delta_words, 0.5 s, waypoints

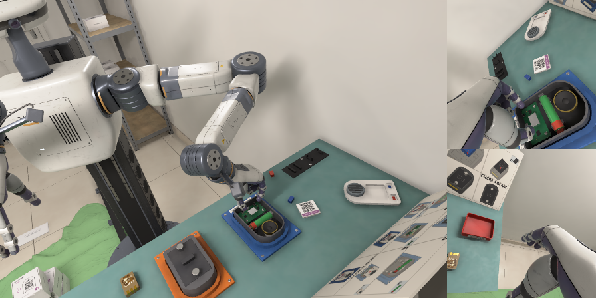R -449 364 348, 0 100 0, 16 0 -99, 96, tips 15 -12 123, 21 106 124, 4 106 125, -13 107 122, -28 104 102. L -22 566 519, -3 100 1, -83 -2 -55, 20, tips 15 -23 125, 15 -71 126, 7 -43 72, -10 -40 65, -21 -40 57. Base. Camera 631, -10 59 80, 99 17 0

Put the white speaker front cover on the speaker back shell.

R right 0 L right 43 up 14 away 6 tipaway 2 cw 18 open 50t500535498i500466498m500500503r500500500l500500502 B500500500
